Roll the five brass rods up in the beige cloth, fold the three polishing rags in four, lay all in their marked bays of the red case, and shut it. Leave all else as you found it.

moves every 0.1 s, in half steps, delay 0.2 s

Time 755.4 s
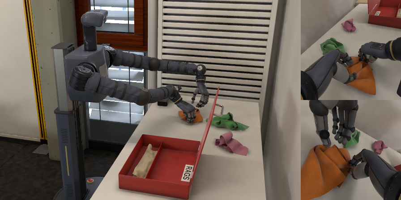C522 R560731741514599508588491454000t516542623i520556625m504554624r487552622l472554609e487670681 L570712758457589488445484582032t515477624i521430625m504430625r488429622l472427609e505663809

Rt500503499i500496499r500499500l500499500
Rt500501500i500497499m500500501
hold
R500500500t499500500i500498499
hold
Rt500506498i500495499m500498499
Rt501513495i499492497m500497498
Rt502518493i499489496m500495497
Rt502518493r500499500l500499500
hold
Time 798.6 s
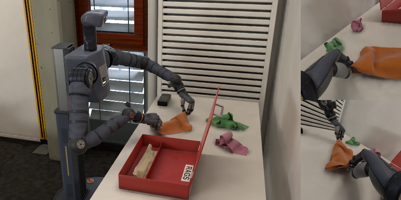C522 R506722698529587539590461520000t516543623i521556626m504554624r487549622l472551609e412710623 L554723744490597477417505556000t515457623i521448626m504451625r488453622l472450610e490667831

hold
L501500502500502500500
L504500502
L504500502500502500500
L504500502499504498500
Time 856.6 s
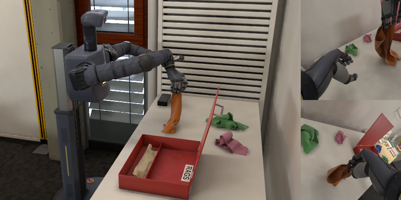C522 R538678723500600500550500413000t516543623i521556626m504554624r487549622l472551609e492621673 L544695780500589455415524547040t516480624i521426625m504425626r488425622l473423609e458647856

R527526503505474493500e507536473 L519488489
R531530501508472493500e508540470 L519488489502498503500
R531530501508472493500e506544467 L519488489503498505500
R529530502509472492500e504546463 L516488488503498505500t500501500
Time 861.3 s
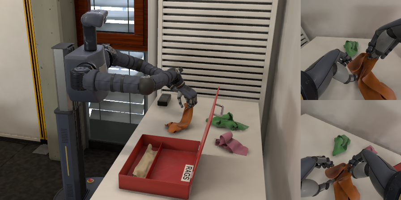C522 R558698724505597524592505462000t516543623i521556626m504553624r487549622l472551609e493644651 L554707741511578439401507490036t515480625i521428626m504428625r488427622l473426609e481672837

Lt500489500i500506500m500505500r500506499l500505500
Lt500495500i500504500m500505500r500505499l500505500
Lt500495500
Lt501486495i499510497m500505498r500508500l500508500
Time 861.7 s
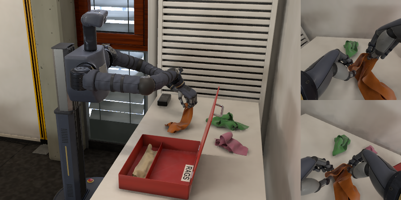C522 R558698724505597524592505462000t516543623i521556626m504553624r487549622l472551609e493644651 L554707741511578439401507490011t515467625i521441626m504440625r488440622l472438610e481672837

Lt503473489i499516494m500508497r500507500l500508500
Li499515494r500507500
Lt502487495i500510497m500504499
Lt501491497i500508498m501502500l500502500
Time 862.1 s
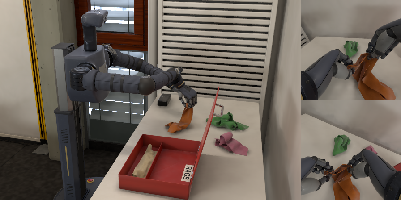C522 R558698724505597524592505462000t516543623i521556626m504553624r487549622l472551609e493644651 L554707741511578439401507490000t515460623i521445625m504445624r488448621l472446610e481672837

Lt501494498i500506498m501501500r500501500
Lt501496499i499505499r500501500l500502500
Lt501497500i499504499m500501500
Lt501499500r500501500
Li500503499r500501500
Lt501499500l500501500
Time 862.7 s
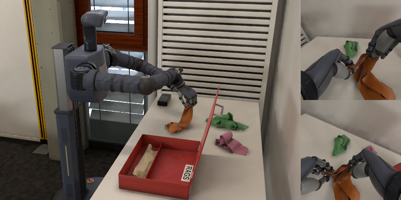C522 R558698724505597524592505462000t516543623i521556626m504553624r487549622l472551609e493644651 L554707741511578439401507490000t515461624i521446626m504446625r488451621l472449610e481672837

Lt501497499i500504499r500501500
Lt501491497i499507498m500502499
Lt502484494i499510496m500504498
Lt502481493i499512495m500505498
hold
Li498512495
Lt503482493m500505498r500501500
Ll500501500
hold
Lm501505498
hold
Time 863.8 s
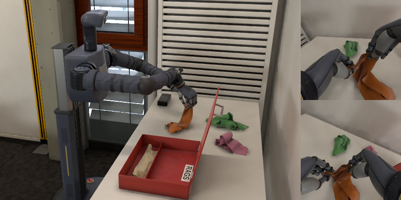C522 R558698724505597524592505462000t516543623i521556626m504553624r487549622l472551609e493644651 L554707741511578439401507490000t514460624i521447626m503447625r488453621l472451610e481672837

hold
R500498500500494500500 L500494500502502499500
R497496499501486497500 L500486500504506500500
R496490498501478497500 L499476498505512501500
R494486497501472497500 L499468498505516501500
R492482493502472496500 L499462498507518500500
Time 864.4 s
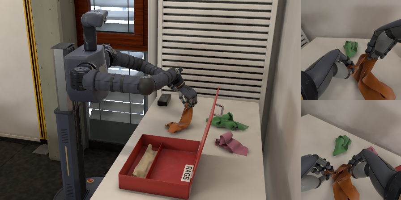C522 R557698725504597525594504467000t516543623i521556626m504553624r487549622l472551609e492643650 L554706741510579440401507492000t514460624i521447626m504447625r488453621l472451610e481671837

R489480493501470495500 L497460499508518502500
R489476493501470495500 L496460498508516502500
R488472491502470496500 L495460496505516501500e512470500
R487470489502470496500 L495458496505518501500
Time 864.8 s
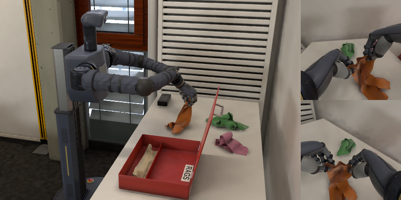C522 R556694723502597526599501488000t516543623i522556626m504553624r487549622l472551609e491642643 L554699741502583444400506505000t514460624i521447626m504447625r488453621l472451610e484665838

R487470489502472496500 L496456498507518500500
R485468490502474496500 L495456496507516500500
R484466488502478496500 L494454494507516500500
R481462483 L490450490508518498500
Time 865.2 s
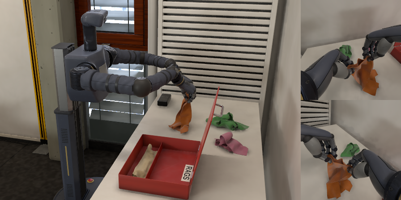C522 R553688721499596527599498511000t516543623i522556626m504553624r487549622l472551609e488640635 L552690740494585448402504518000t514460624i521447626m504447625r488453621l472451610e486659837

R480458481502498499500 L487448485508518498500i499513495
R477452476503502501500 L485446478508518498500
R475446473503504501500 L482446473507518496500
R472440472503506501500 L479444468507518496500t503481493
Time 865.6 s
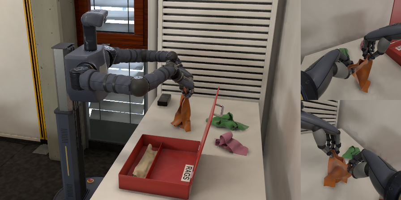C522 R549680718498596529598496520000t516543623i522556626m504553624r487549622l472551609e485636629 L550679738488588454405504531000t514460624i521447626m504447625r488453621l472451610e490655835

R470442471502504499500 L478444466507516496500
R474450475502502499500 L481452471505514497500
R482464480503502501500 L486466480503510498500t503481492e516476484
R491482492 L494482490502506499500m500506497e508484493
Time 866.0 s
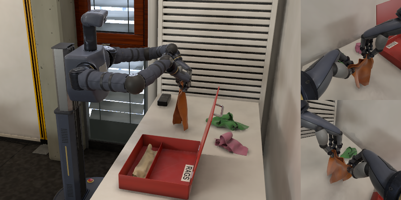C522 R543667712499595531598495517000t516543623i522556626m504553624r487549622l472551609e480631622 L546667732486591461410505544000t514460624i522447626m504447625r488453621l472451610e496651830

R499494498
hold
hold
hold
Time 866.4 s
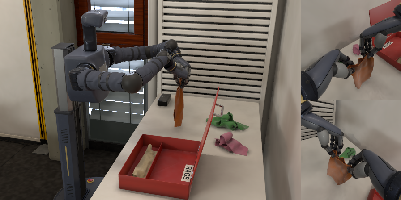C522 R540662710500595532599495516000t516543623i522556626m504553624r487549622l472551609e478629619 L544662729485592464413504548000t514460624i522446626m503447625r488453621l472451610e498648828

hold
hold
hold
hold
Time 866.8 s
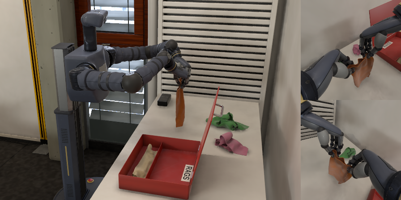C522 R540662710499595532599495516000t516543623i522556626m504553624r487549622l472551609e478629620 L544662729485592464413505548000t514460624i522446626m503447625r488453621l472451610e498648828

hold
hold
hold
hold
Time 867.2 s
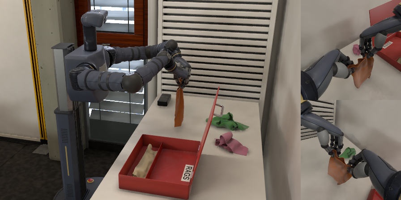C522 R540662710499595532599495516000t516543623i522556626m504553624r487549622l472551609e478629620 L544662729485592464413505548000t514460624i522446626m503447625r488453621l472451610e498648828

hold
hold
hold
hold
